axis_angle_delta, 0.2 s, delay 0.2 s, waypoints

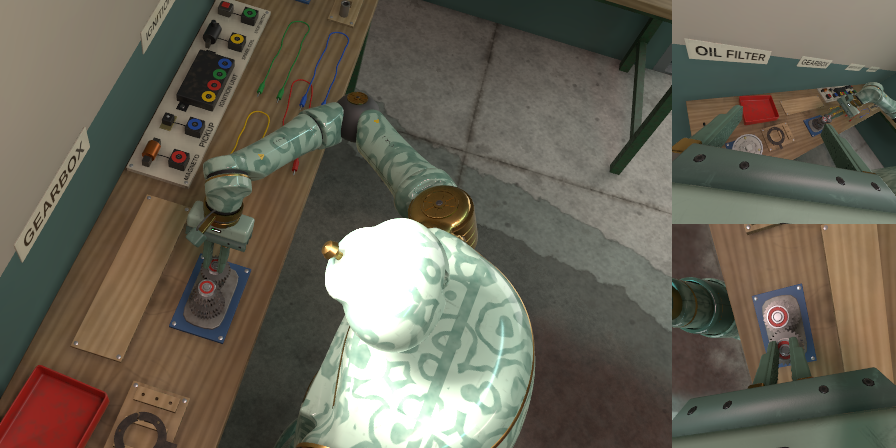R 411 -129 116, -4 29 -96, 99 15 0, 16. L 295 353 372, 73 -49 -47, -44 -87 24, 110. Base. Camera 94 458 1378, 10 -52 -85, -91 -40 14

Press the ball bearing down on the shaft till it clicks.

right position: -0.1 0.0 -1.6; rotation: 0.26 -0.22 -0.94 0.7
left position: 0.0 0.0 0.0
base: 0.0 0.0 0.0
